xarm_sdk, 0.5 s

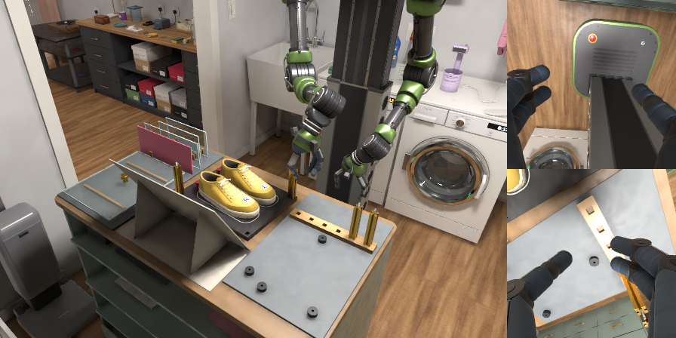R 501 97 1064, -3 1 -100, -91 42 3, 39, tips 0 -29 146, 12 27 146, -12 27 146. L 186 142 827, 0 0 -100, 0 -100 0, 83, tips 0 51 145, 12 -49 147, -12 -50 146. Base. Camera 1414 562 1748, -67 -49 -55, -59 81 0
right.set_servo_cartesian([500.9, 96.9, 1064.4, 178.4, -0.3, -114.7])
right.set_gripper_position(262)
right.move_thumb(0.0, -28.7, 145.6)
right.move_index(11.5, 27.3, 146.3)
right.move_middle(-11.5, 27.0, 146.4)
left.set_servo_cartesian([186.0, 141.8, 826.9, -179.9, 0.2, 0.0])
left.set_gripper_position(562)
left.move_thumb(0.0, 51.0, 145.1)
left.move_index(11.5, -49.4, 146.6)
left.move_middle(-11.5, -49.5, 146.4)
base.move(0.0, 0.0, 0.0)

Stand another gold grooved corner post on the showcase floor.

right.set_servo_cartesian([490.5, 128.3, 1064.5, 178.1, -0.1, -111.1])
right.set_gripper_position(264)
right.move_thumb(0.0, -29.2, 145.8)
right.move_index(11.5, 27.1, 146.3)
right.move_middle(-11.5, 26.8, 146.4)
left.set_servo_cartesian([185.9, 141.8, 826.9, -179.8, 0.2, 0.0])
left.set_gripper_position(563)
left.move_thumb(0.0, 51.3, 145.1)
left.move_index(11.5, -49.3, 146.5)
left.move_middle(-11.5, -49.6, 146.2)
base.move(0.0, 0.1, 0.0)
